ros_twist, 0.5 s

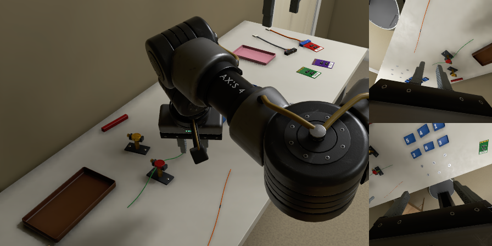R 506 101 316, 0 0 -100, 0 -100 0, 110. L 461 464 156, 22 -33 -92, 80 60 -3, 30. Camera 61 931 661, 54 -60 -59, -74 -67 0

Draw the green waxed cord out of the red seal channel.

right_twist: {linear: {x: 0.001, y: -0.001, z: 0.000}, angular: {x: 0.00, y: 0.00, z: 0.00}}
right_gripper: {position: 0.110}
left_twist: {linear: {x: 0.111, y: 0.032, z: -0.069}, angular: {x: 0.42, y: 0.13, z: -0.54}}
left_gripper: {position: 0.030}
